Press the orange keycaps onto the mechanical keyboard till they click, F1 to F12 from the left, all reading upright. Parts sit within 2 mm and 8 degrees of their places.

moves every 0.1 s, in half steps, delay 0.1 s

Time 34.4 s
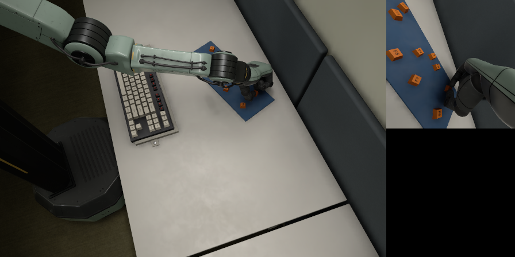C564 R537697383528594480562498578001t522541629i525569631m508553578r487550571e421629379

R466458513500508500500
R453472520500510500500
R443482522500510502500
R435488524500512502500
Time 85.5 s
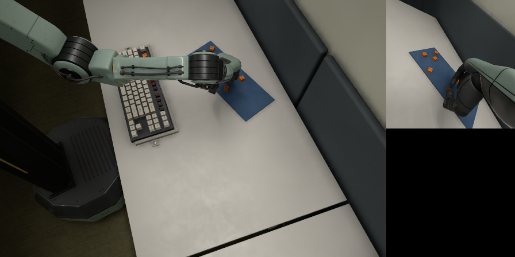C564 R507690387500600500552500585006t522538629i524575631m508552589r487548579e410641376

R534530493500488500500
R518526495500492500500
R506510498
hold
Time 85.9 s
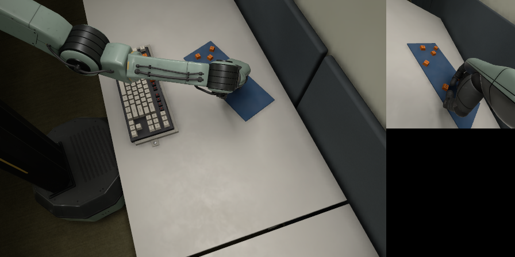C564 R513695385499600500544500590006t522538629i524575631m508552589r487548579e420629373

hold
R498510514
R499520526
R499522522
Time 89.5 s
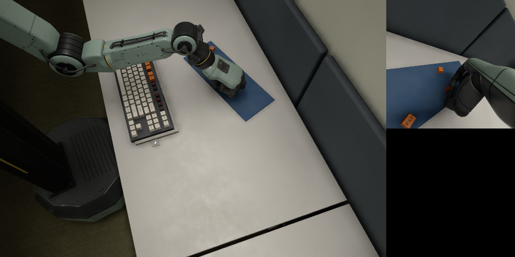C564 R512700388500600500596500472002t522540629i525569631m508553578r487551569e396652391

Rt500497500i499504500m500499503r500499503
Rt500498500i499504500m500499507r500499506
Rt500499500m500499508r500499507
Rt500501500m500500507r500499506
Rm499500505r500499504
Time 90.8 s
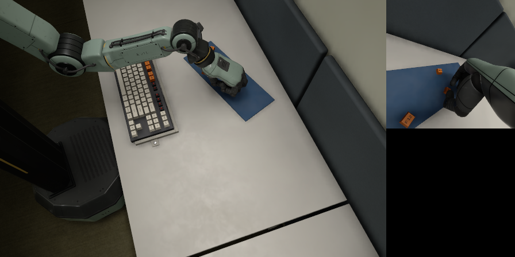C564 R512697388500600500597500475005t522538629i524574631m508552589r487548579e396652391

R502494496498464500500
R502496496498452500500
R502496496498444500500
R502498498498440500500
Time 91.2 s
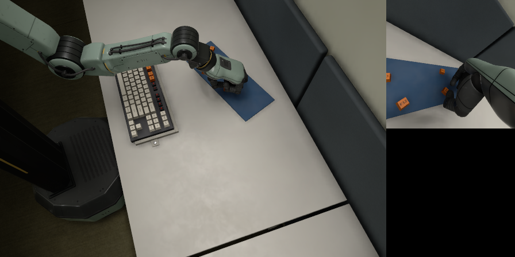C564 R512695387500600498600500505005t522538629i524574631m508552589r487548579e397652388

R502500496498440498500
R504500496498440498500
R502500498498440500500
R502498496500438498500
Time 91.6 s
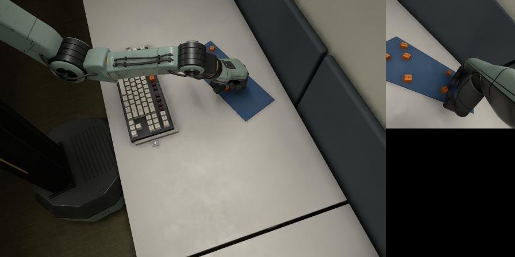C564 R513695387503600495587500550005t522538629i524574631m508552589r487548579e402648382

R500498496500438498500
R500498496500440498500
R502498498500442498500
R502498498498450498500
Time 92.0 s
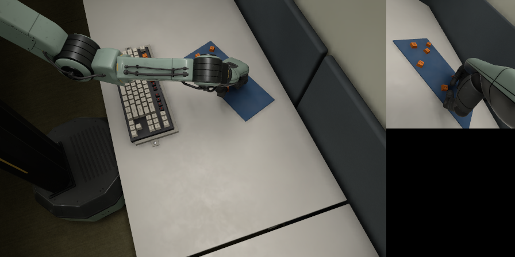C564 R513695386507600497555499584005t522538629i524574631m508552589r487548579e411640377

R500496498498458498500
R498498498500470500500
R498498498502482500500
hold
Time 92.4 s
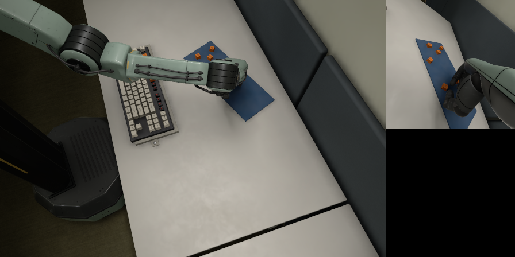C564 R513695386509600498529499596005t522538629i524574631m508552589r487548579e420629374

hold
hold
R498510514
R497520524
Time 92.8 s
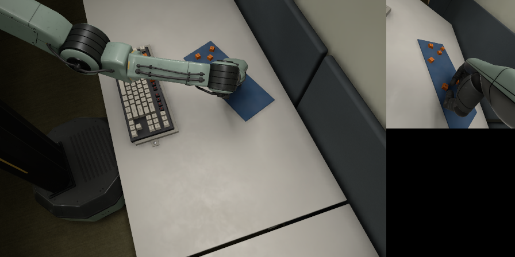C564 R513695386509600499528499596005t522538629i524574631m508552589r487548579e421628373

R497522520498500502500
R498518510t500501500i500498500
R500512502t500504500i501494500
Rt500504500
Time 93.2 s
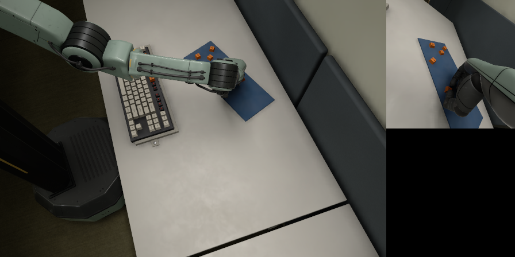C564 R513699390508600498528500596005t522539629i524574631m508552589r487548579e421628375

Rt500504500i501494500
R500500500t500499500i500499499
R500502500t500501498i500497497m500500499r500501499
Rt500503498i500496497m501500496r500500496
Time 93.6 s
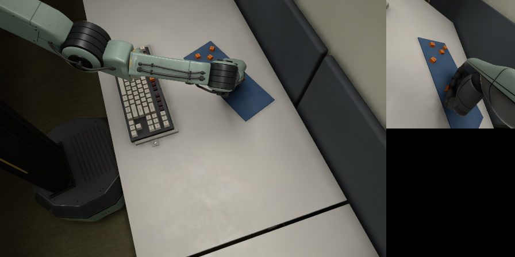C564 R513700389508600498528500596001t522541629i524570631m508552589r487548579e422628375

R500496500i501496498
R498474500m500500496r500500496
R496452500500502500500m500500496r500500497
R486452500500508498500t501504498m500500496r500500497
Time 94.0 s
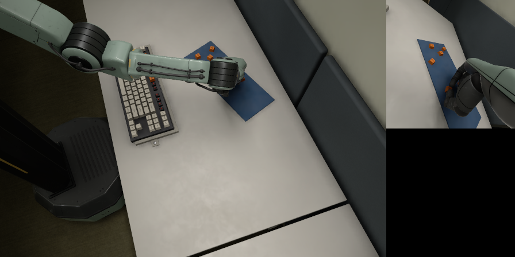C564 R513696389508600498528500596001t522540629i525569631m508552584r487548575e421629375

R472466503500514500500m500500496r500501497
R462476503500518502500
R456482504500522500500m500501497r500501498
R450488504500526500500r500501498
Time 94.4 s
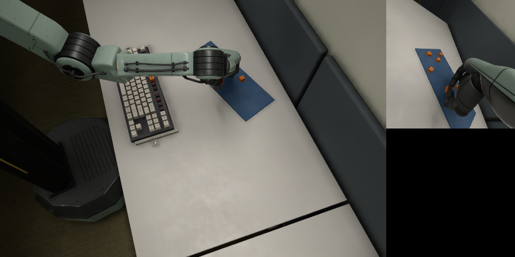C564 R507688390509600497539500592001t522540629i525569631m508552580r487549571e412639377

R446492506502526502500
R444492506502528502500
R436496504500532502500
R426500507500536500500
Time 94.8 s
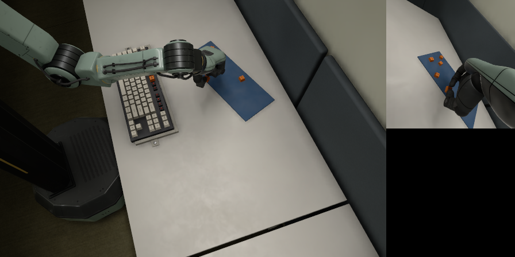C564 R494686390508600496558499582001t522540629i525569631m508553578r487550570e397651380

R422502507500538500500
R418504507500540502500
R408506507500546502500
R400508508500550502500
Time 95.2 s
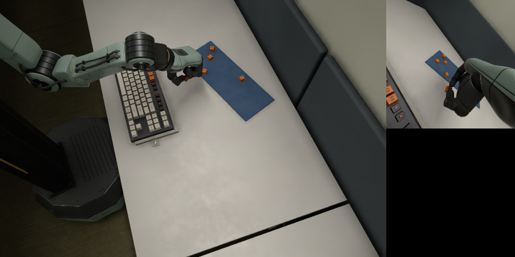C564 R477686392506600494579499561001t522540629i525569631m508553578r487550570e377661384

R398510508500550502500
R402514507498548500500
R424518505498538500500
R452520504500524502500
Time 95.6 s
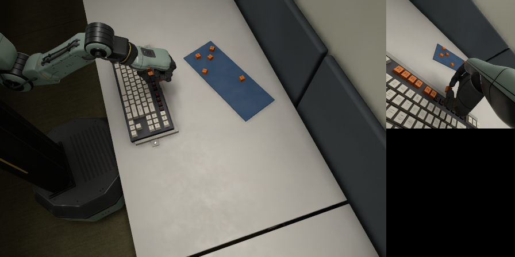C564 R455689393504600492596498528001t522540629i525569631m508553578r487550570e350667389

R478516503500512502500
R494510500
hold
R500500500
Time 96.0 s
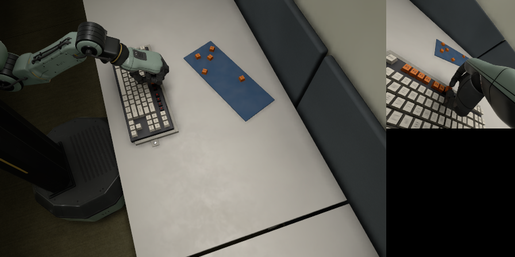C564 R450691393503600492598499520001t522540629i525569631m508553578r487550570e341667390

hold
R500504502
R500510502i500497499r500501500
R500512500t500502499i500499500
R500510500t500499500i501500500r500499500
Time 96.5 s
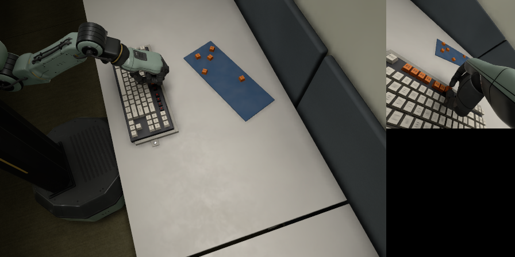C564 R450692394502600492598499520001t522540629i525569631m508553578r487550569e341667390

R500508500i500501500r500499500
Rt500498500
Rt500497500i499505500m500499503r500499503
Rt500498500m500500507r500499506
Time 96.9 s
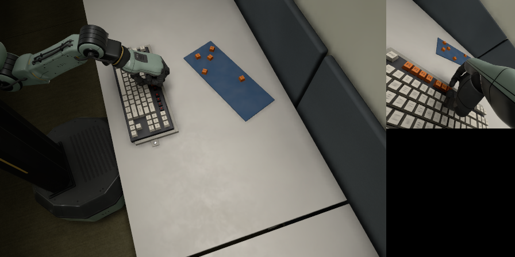C564 R450694394502600492598499520003t522540629i525570631m508553578r487550569e340667390

Rm500500507r500499507
Rm500500507r500499506
Rt500501500m500500505r500500504
R500494500506498502500
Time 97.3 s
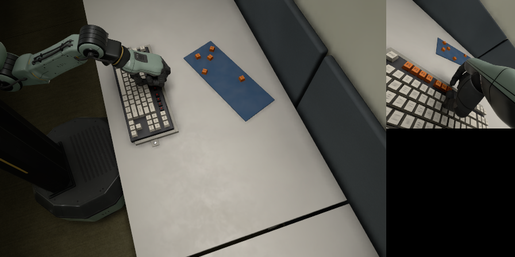C564 R450694394503600492598499520006t522538629i524574631m508553586r487548577e340667390

R500488498516498505500
R508488500514498506500m500500501r500500501
R516496503
R512506506
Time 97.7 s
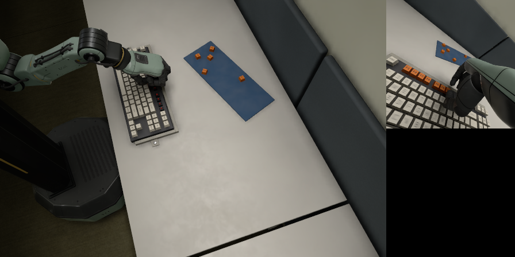C564 R451692394500600499598500521006t522539629i524574631m508553589r487549579e343667390

R504516502
R500522500
R500524500
R500526500
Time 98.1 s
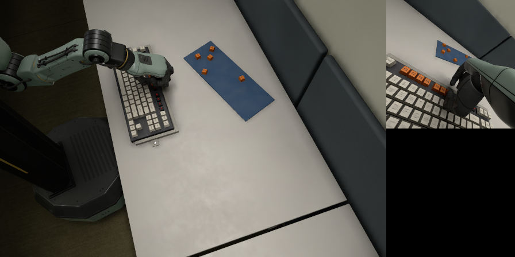C564 R453694394500600500598500522005t522539627i524574631m508552589r487549580e344667390

Rt500499503
hold
Rt500498504
Rt501498505
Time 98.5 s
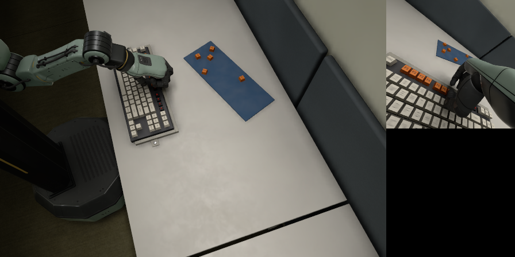C564 R452695394500600500598500522005t522539625i524574631m508552589r487549580e344667390

R502506500
R502490500t501498506
R504478502t500497505
R504470504500498498500
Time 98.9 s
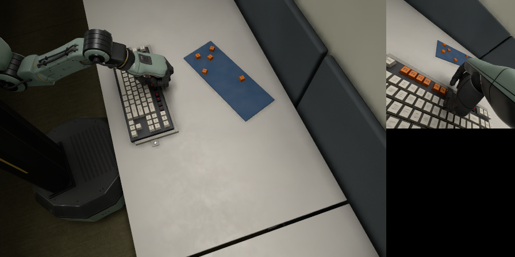C564 R453693394499600499598501522006t523538630i524574631m508552589r487549580e345667390

R516470511502490498500t500500499
R535476525502480500500t500501497
R562482542500468500500
R582488557500458500500
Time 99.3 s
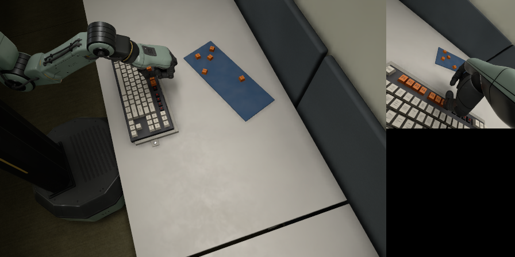C564 R458688398500600500595500532006t522538630i524574631m508552589r487549580e351667389

R592492565500452500500
R594496567500450500500
R590500565502452500500
R582504559502456500500
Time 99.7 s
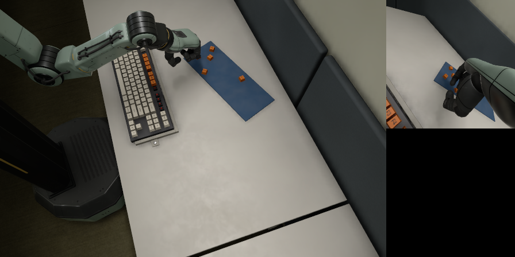C564 R478686413499600499577501564006t522538629i524574631m508552589r487549580e376662390

R576508553502460498500
R570512550502464498500
R562516546502468498500
R551522538502472498500
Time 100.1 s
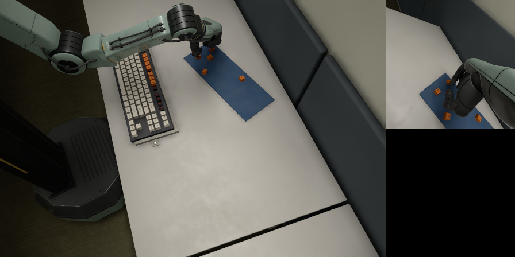C564 R495689424499600499555501584006t522538629i524574631m508552589r487549580e397651392

R539530527502480498500
R523530515502488498500
R508518506
hold
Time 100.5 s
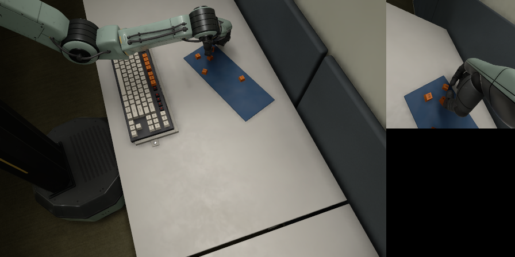C564 R502695430499600500543501591006t522538629i524574631m508552589r487549580e408643394

R500500500500500498500
R500500500
R500504504
R501514516
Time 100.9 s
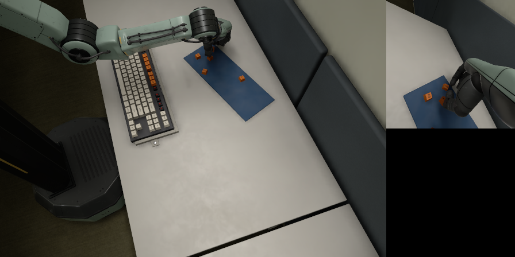C564 R502695430500600500543500591006t522538629i524574631m508552589r487549580e408643394

R501522522
R501522516
R500516508t500502500i500497500
R500510502t500504500i500495500
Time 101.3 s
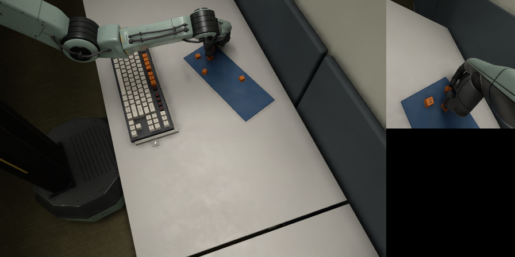C564 R502699433500600500543500590006t522538629i524574631m508552589r487549580e409643396

Ri500495500
Rt500504500i501495500
Rt500499499i500499499
Rt500501498i501497498m500500499r500500499
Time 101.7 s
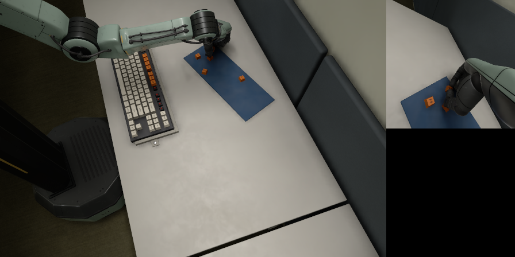C564 R502700433500600500543500590001t522541629i524570632m508552589r487549580e408643396

Rt500502498i500496497m500499496r500500496
R500490500
R500466500t500504499m500500496r500500496
R494450494500502500500i501496499m500500496r500500497
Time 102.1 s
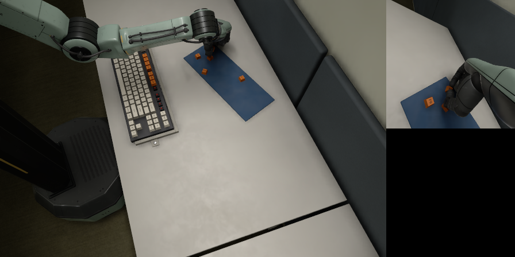C564 R502698433500600500543500590001t522540628i524569631m508552586r487549576e408643396

R481450485500510500500m500500496r500500497
R467462471500518500500m500500496r500500497
R455474460500524500500m500500496r500501497
R444482450500530502500
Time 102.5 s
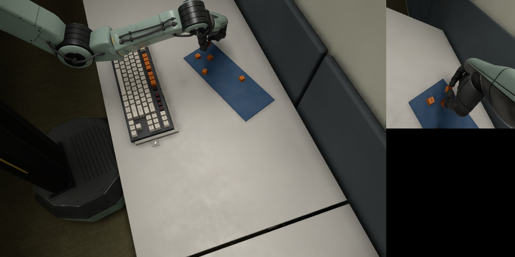C564 R497688429501600500551499586001t522540629i525569631m508552581r487549572e403647394

R432492440500536502500t501504498m500501498r500501498
R424498433500540502500
R415500425498544502500
R411502421498548502500
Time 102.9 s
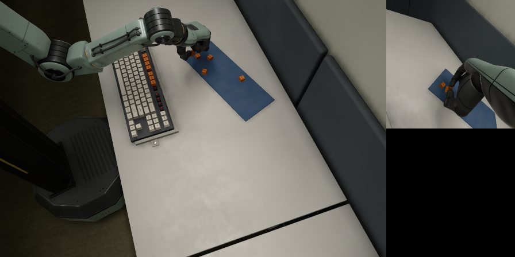C564 R482686415501600500573499568001t522540629i525569631m508553578r487550570e385658390

R409506419500550502500
R409510421500548502500
R415514427498544502500
R428516439498538502500
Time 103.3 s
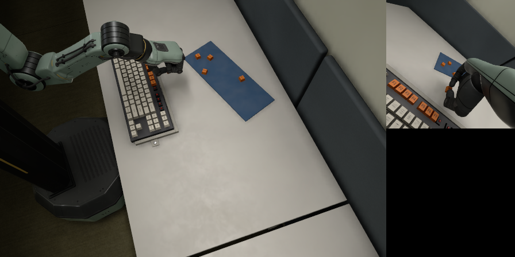C564 R462687398501600501593499538002t522540629i525569631m508553578r487550570e361666388

R448518454498528502500
R467522469498518502500
R483518485498510502500
R494508494
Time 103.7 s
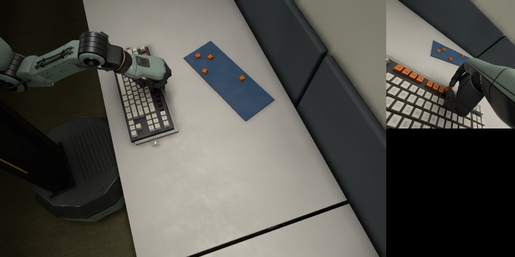C564 R452691389501600500598499519002t522540629i525569631m508553578r487550570e345667389

hold
hold
R500502500
R500508500
R500512502t501503499i500497498r500501500
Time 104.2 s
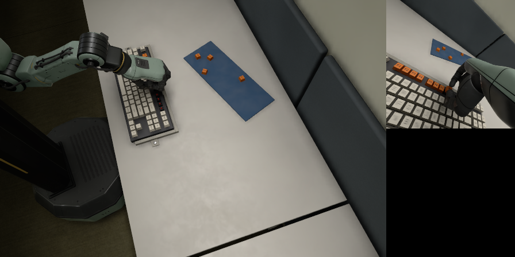C564 R452691389500600500598500519002t522540629i525569631m508553578r487550570e344667389

R502512502t500501500i500499500
R502510500t500499500i500501500r500499500
R500506500r500499500
Rt500499500i500502500
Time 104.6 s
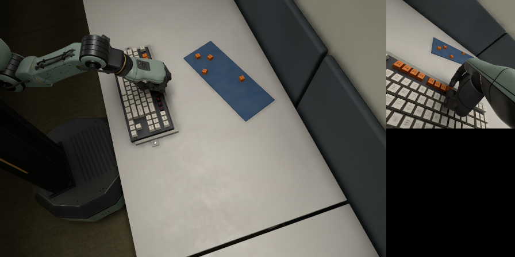C564 R452694389500600500598500519002t522540629i525569631m508553578r487550570e344667390

Rt500497500i500505500m500500503r500500503
Rt500498500i499505500m500500507r500499506
Rt500499500i499503499m500499508r500499507
Rt500501500m500500507r500499506
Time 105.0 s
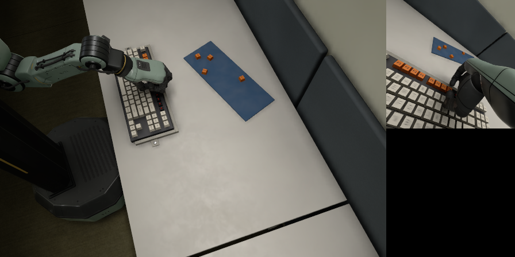C564 R452694389500600500598500519006t522537629i524574631m508553581r487549573e343667390

Rr500500504
R500494500500498500500m500500503
R500486500500494500500
R508488504r500500501
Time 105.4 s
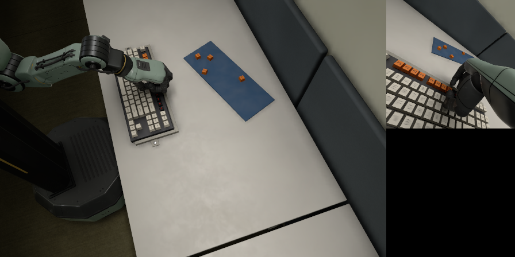C564 R452694389500600500598500519006t522538629i524575630m508552588r487549579e344667390

R516498505
R512510504
R504518502
R500524500
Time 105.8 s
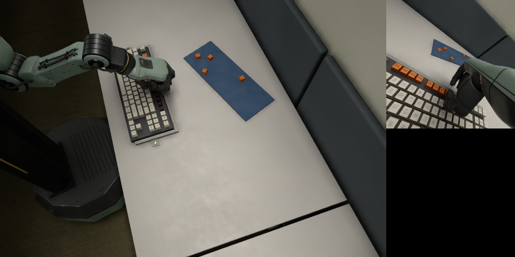C564 R454693390500600500598500521006t522538629i524575630m508552589r487549580e346667389

R498528500
R498526500
hold
R502522500t500498504
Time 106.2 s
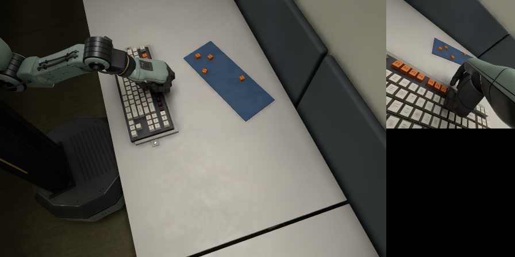C564 R454695390501600500598500521004t522540625i524575630m508552589r487549580e345667389

hold
R502518500t500498505
R502502500t500498506
R502486502t500497506
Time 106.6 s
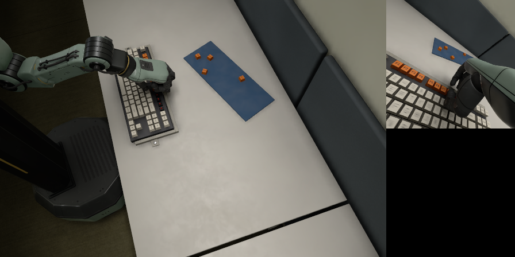C564 R454695390500600500598500521004t522540626i524575630m508552589r487549580e346667389

R502474502t500496505
R504466506t500498502
R519470519500496500500t500501498
R537478537500494500500
